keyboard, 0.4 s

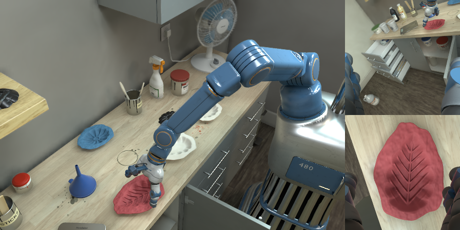R -88 827 580, -37 90 -22, -57 -4 82, 113, tips 0 -69 116, 15 67 118, -15 67 118. L 521 581 439, -97 23 -7, 4 42 91, 115, tips 0 72 116, 15 -71 117, -15 -71 117. Camera 912, 1 66 75, 100 -1 0

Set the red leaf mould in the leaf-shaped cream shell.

R> f3
